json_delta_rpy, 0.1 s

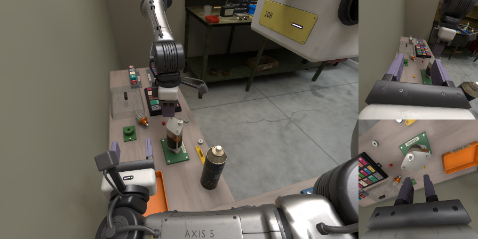R 449 46 225, 1 0 -100, 25 97 1, 26. L 571 209 268, -12 -99 0, -99 12 0, 62. Base. Camera 542 468 591, -21 -69 -69, -96 27 3

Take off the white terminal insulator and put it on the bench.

{"right": {"position": {"x": -13.0, "y": 0.0, "z": 3.1}, "rotation": {"roll": 0.2, "pitch": 0.2, "yaw": -2.2}}}
